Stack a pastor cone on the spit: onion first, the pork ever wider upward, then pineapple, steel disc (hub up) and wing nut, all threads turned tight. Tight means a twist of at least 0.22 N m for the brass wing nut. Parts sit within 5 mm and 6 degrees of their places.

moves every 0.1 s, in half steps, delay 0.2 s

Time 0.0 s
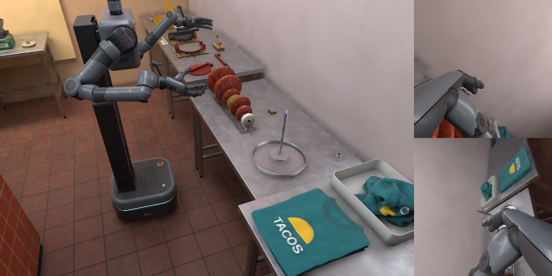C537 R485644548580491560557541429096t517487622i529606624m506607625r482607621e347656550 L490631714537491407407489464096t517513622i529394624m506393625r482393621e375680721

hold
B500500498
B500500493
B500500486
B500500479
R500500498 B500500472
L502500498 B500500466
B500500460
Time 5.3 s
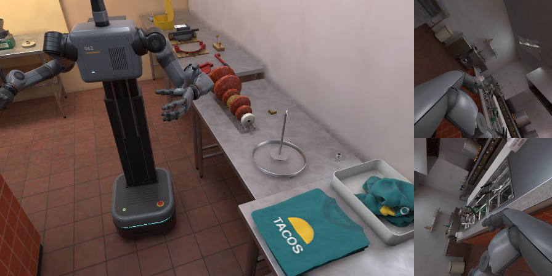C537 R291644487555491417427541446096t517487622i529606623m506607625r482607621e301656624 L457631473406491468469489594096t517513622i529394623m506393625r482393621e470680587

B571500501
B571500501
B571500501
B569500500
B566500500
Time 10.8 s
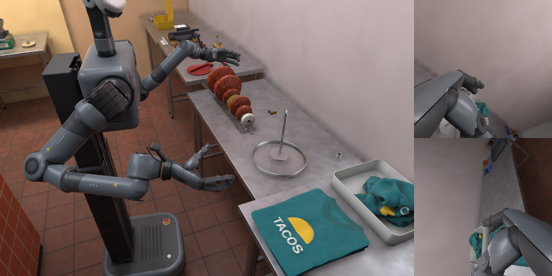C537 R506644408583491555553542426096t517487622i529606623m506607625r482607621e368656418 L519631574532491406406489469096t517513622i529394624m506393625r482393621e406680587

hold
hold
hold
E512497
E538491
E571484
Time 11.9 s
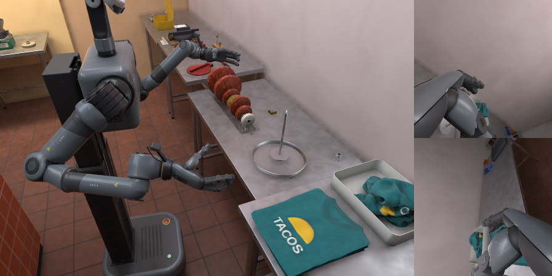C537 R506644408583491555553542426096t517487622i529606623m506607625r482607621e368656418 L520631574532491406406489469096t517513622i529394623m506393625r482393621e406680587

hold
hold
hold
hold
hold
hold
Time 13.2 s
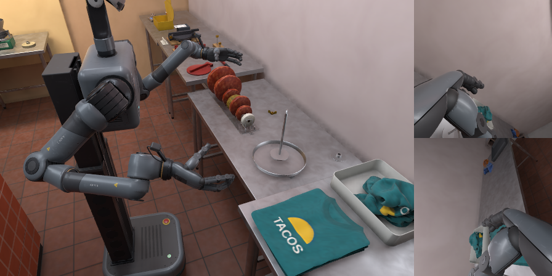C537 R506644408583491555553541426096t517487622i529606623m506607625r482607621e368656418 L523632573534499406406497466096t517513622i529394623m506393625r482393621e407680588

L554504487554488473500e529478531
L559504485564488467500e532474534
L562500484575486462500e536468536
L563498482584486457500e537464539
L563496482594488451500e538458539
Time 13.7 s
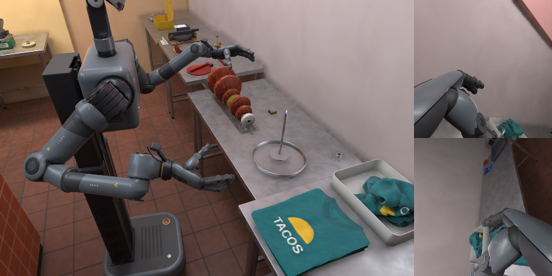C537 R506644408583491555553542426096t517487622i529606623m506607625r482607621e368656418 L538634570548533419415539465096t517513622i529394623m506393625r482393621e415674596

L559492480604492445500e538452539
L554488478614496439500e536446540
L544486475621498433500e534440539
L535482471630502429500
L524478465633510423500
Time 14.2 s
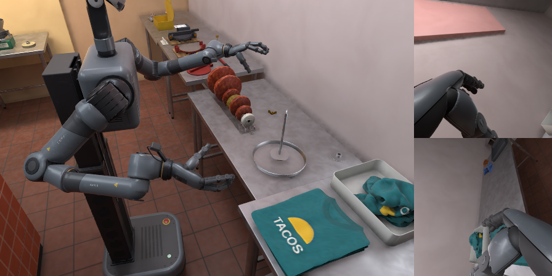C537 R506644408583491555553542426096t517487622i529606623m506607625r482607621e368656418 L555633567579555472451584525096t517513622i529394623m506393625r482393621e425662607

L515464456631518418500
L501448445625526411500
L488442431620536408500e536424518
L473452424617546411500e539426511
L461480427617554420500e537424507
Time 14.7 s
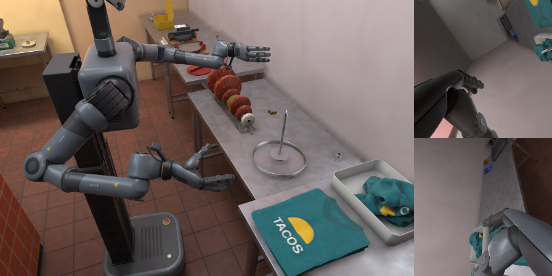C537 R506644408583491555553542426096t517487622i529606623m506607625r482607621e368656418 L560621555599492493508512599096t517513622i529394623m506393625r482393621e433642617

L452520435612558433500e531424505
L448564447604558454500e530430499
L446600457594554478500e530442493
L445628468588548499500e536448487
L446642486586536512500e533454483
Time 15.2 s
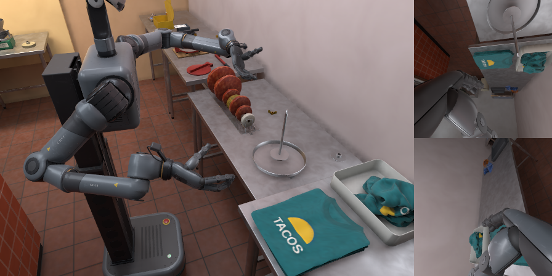C537 R506644408583491555553542426096t517487622i529606623m506607625r482607621e368656418 L547626536563480425526415545096t517513622i529394623m506393625r482393621e442623618

L450640511584526515500
L456628538583520517500
L465610565582514515500
L475586586580508511500
L486564598576504505500
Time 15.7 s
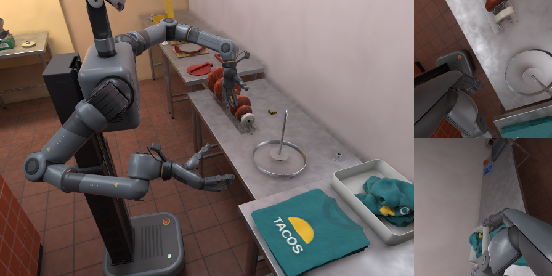C537 R506644408583491555553542426096t517487622i529606623m506607625r482607621e368656418 L532665539538550422538415464096t517513622i529394623m506393625r482393621e450611614

L494542605572500500500e518462482
L500522603568498498500e519464480
L506504599563496496500e516466481
L510492592555494494500e513470482
L510482581549494491500
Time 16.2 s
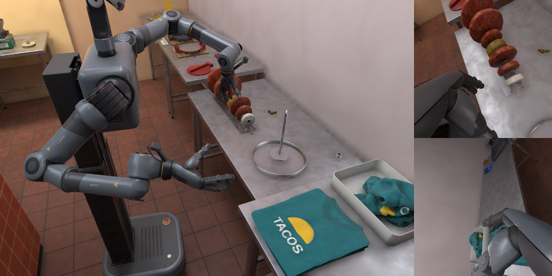C537 R506644408583491555553541426096t517487622i529606623m506607625r482607621e368656418 L530680568535589470539457418096t517513622i529394623m506393625r482393621e455601610

L510478570542496492500
L508478555535496493500
L506480541528496494500
L505482530521498495500
L504488518511500496500
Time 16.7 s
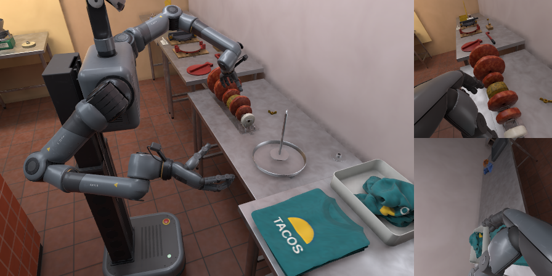C537 R506644408583491555553542426096t517487622i529606623m506607625r482607621e368656418 L533675590542590509541490409096t517513622i529394623m506393625r482393621e457595607

L501496507505500498500
hold
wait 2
Lm500503500
Lm500519498r501513502
Lm500547484r503539495
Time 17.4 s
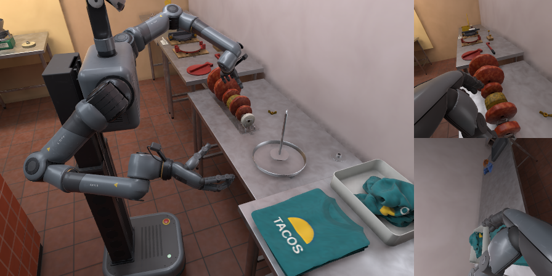C537 R506644408583491555553542426096t517487622i529606623m506607625r482607621e368656418 L533672594544588516541496409096t517513622i529394623m506393625r482393621e457594606

Li500501500m500557461r505561469
Lm500542455r504551450
Lm500518466r502528455
hold
Lm500501495
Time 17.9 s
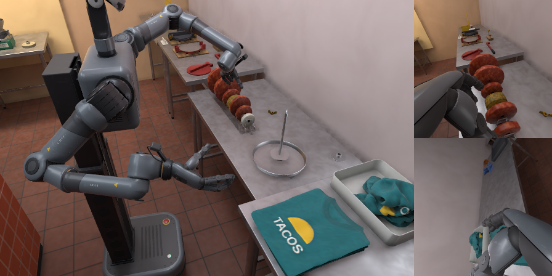C537 R506644408583491555553542426096t517487622i529606623m506607625r482607621e368656418 L533673593544588516541496409072t517513622i529395624m506452591r487453595e457594606

Lt500499500i500503501r500500495
L496516489t500494502i499512502r500500496e508500493
L492538476t500488502i498516502
L490562466t500486501i499514500
L492580462t500489500i499510500
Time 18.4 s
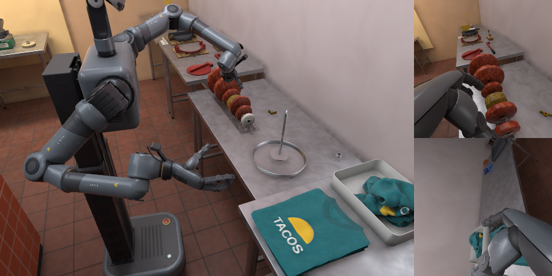C537 R505644409583491555553541426096t517487622i529606623m506607625r482607621e368656418 L533674593544588516541496409068t517512622i529399625m506456575r487460568e458594606

L506586474t500491499i499510499
L521586493t500489500i499512500
L530582504t500487500i499512500
L533576510t500488500i499511500
L529562513t500490500i500505500
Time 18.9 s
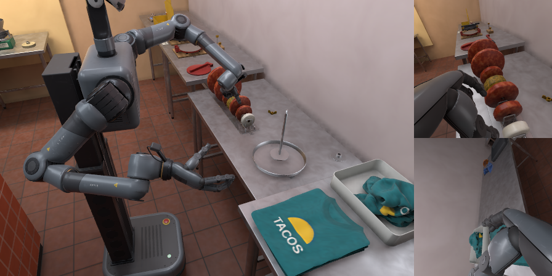C537 R506644408583491555553542426096t517487622i529606623m506607625r482607621e368656418 L534694586544588516541496409039t517494623i527419625m506456575r487460567e466605599

L523546512498500499500t500492500i500504500
L513526506t500502500i500503500
L504508502500500500500t501491499i499514497m500500498r500500498
Lt500499500i500501500m500500499r500500499
Lt500492499i500505499
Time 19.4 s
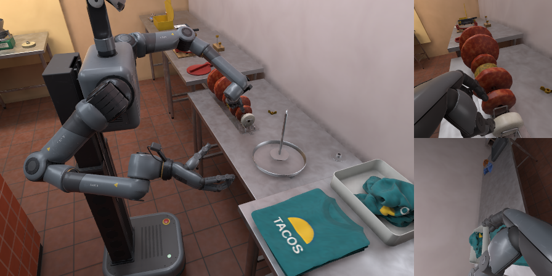C537 R506644408583491555553542426096t517487622i529606623m506607625r482607621e368656418 L541709588544588516542496409020t517480624i526430625m506456575r487460567e471616594

L501500498t499500500i500493501m500500501r500500501
L510510494
L522524488
L527534491
L526540497
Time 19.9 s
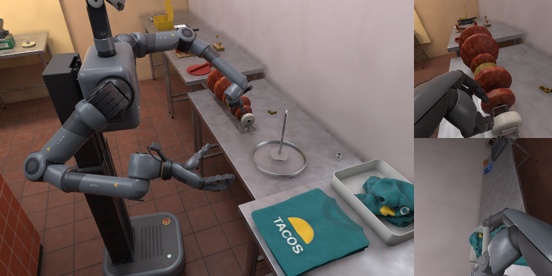C537 R505644408583491555553541426096t517487622i529606623m506607625r482607621e368656418 L542710588544588516542496409015t517476623i525432624m506456575r487460567e471617592

L520536501
L514528503
L511524505
L511524505
L507516504
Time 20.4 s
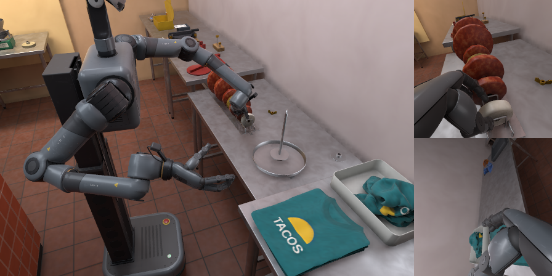C537 R506644408583491555553542426096t517487622i529606623m506607625r482607621e368656418 L548720587544588516542496409016t517476623i526431625m506456575r487460567e474625585

hold
hold
L498500504
Lt500499500
Lt500495500i500504500
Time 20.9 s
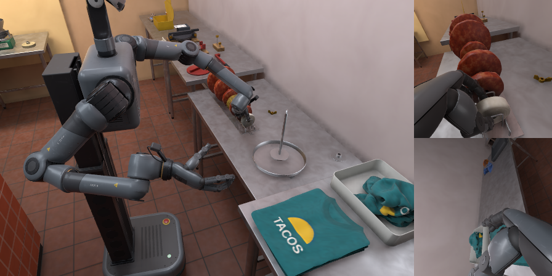C537 R506644408583491555553542426096t517487622i529606623m506607625r482607621e368656418 L550723587544588516542496409016t517476623i526431625m506456575r487460567e474629583

hold
hold
Lt500501500i500504500
Lt500501500i500501500
Lt501496499i500504499m500500499r500500499
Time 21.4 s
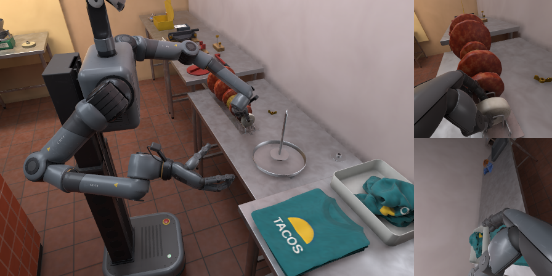C537 R506644408583491555553542426096t517487622i529606623m506607625r482607621e368656418 L549723588544588516542496409011t517473623i525434625m506456575r487460567e474628583

L501500498t501493499i500505499m500500497r500500497
Lt501492499
L499484497t500493499i499506499m500500497r500500497
L498460499t500493499i499507498m500500497r500500497
L496444498t500493498i499509497m500500497r500500497
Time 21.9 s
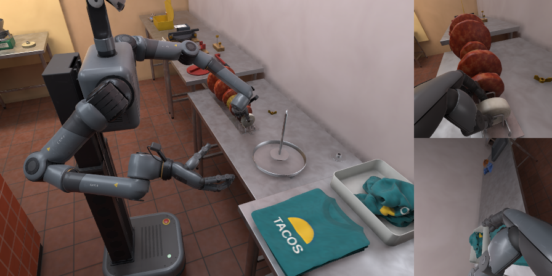C537 R506644408583491555553542426096t517487622i529606623m506607625r482607621e368656418 L549723588544588516542496409009t517472623i525436625m506456573r487460564e474629583

L493436496t501492498i499509497m500500497r500500497
L493424496t502490498i499510497m500500497r500500497
L491410496t502488497i499511497m500500497
L492402489494500499500t503487497i499513496m500500497r500499498
L498400481485500495500t503486496i499515495m500500497r500499498
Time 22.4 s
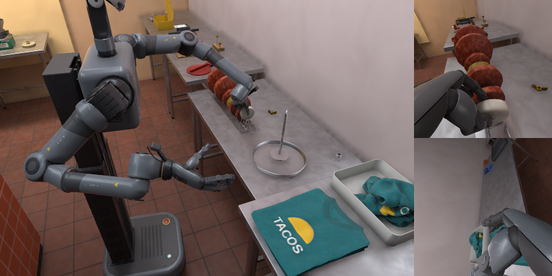C537 R506644408583491555553542426096t517487622i529606623m506607625r482607621e368656418 L548708587544588516542496409008t516471623i525437624m506456568r487460560e473618589

L507418472476498490500t504485496
L513444466469498486500m500499498r500499499
L519460462466498487500r500499499
L520466461464498486500
L519470462465498485500
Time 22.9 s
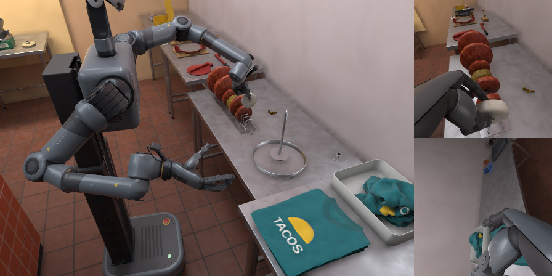C537 R505644408583491555553542426096t517487622i529606623m506607625r482607621e368656418 L549685580550587502541478412007t515470623i525437625m506456564r487459557e467605598

L516470463465500485500
L517470462465500485500
L519468462465500485500
L519470462464500486500
L519470462464498486500
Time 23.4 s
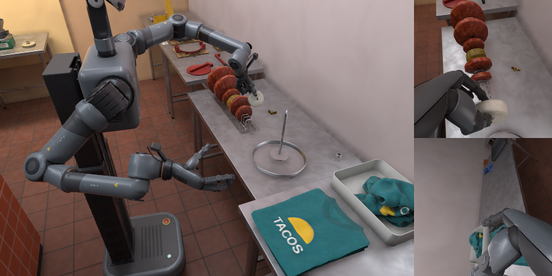C537 R506644408583491555553542426096t517487622i529606623m506607625r482607621e368656418 L554676569561575475537445425007t515470623i525437625m506455564r487458557e462604604

L518472460465498485500
L518470460465500485500
L517470462464500486500
L517470462465498485500e491512509
L517472462465498485500
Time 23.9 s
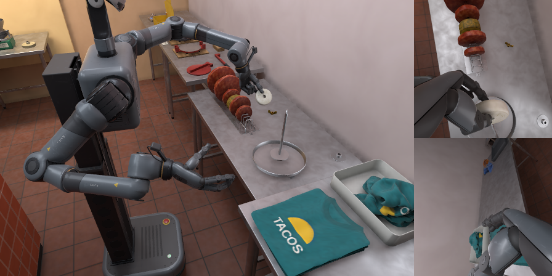C537 R506644408583491555553542426096t517487622i529606623m506607625r482607621e368656418 L560668557570555454529420448007t515470623i525437625m506455564r487458557e459607607

L518472460465500485500
L518474460465500485500
L521474459465500485500
L525482450466498487500
L532494440467498486500t505485496r500499500
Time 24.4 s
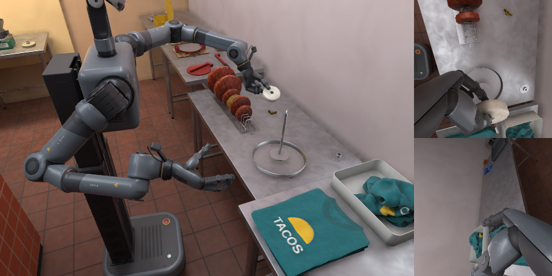C537 R506644408583491555553542426096t517487622i529606623m506607625r482607621e368656418 L565659546576527442517404478007t515470623i525437625m506455564r487458557e457613609

L537510431471500487500
L540522430478500491500
L535522439484498492500
L524518456487498494500
L513512475493500496500
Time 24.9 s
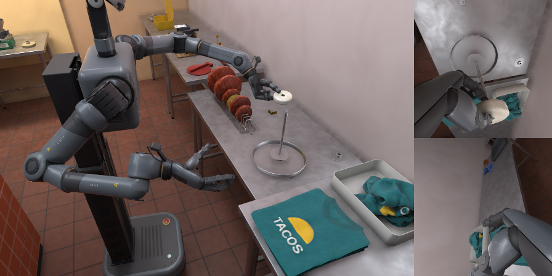C537 R506644408583491555553542426096t517487622i529606623m506607625r482607621e368656418 L574658529579502438507400505007t516470623i525437625m506455564r486457557e463625602

L504504493
hold
hold
L497512501496500504500
R500500500 L496524503491500509500
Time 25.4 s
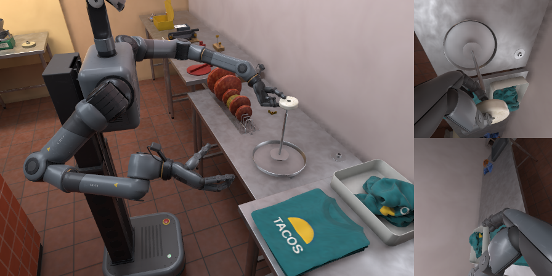C537 R506644408583491555553542426096t517487622i529606623m506607625r482607621e368656418 L578660523579496439504401511007t516470623i525437625m506455564r486457557e465630597

R500500500 L496532503492500507500
L499532502
L499532502
L498532499500500500500
L498534499
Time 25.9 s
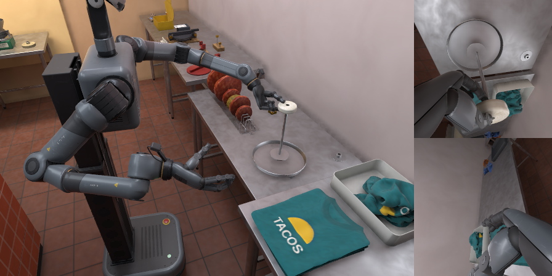C537 R506644408583491555553542426096t517487622i529606623m506607625r482607621e368656418 L578667524579497439508402516007t516470623i525437625m506455564r486457557e465634596

L500538500
L500552500
L499568502
L498580499
L498586499
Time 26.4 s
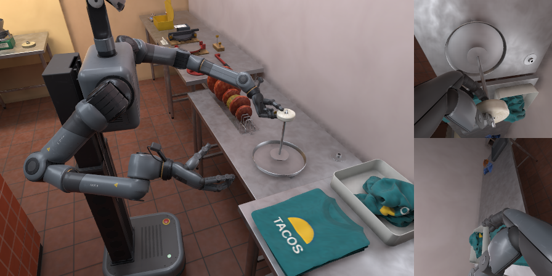C537 R506644408583491555553542426096t517487622i529606623m506607625r482607621e368656418 L578678524579497439508402516007t516470623i525437625m506455564r486457557e464641593

L498588499
L497588501
L498588499
L500586500
L500574500
